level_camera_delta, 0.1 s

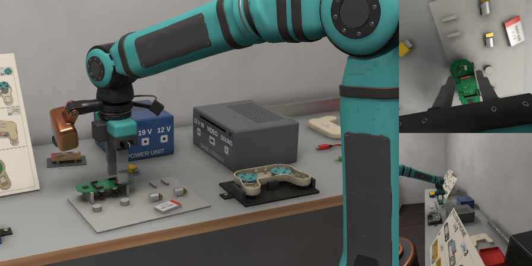R -163 490 1203, 0 100 0, 49 0 -87, 42. Camera 542, 0 32 95, 100 -1 0

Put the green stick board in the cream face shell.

R500505500
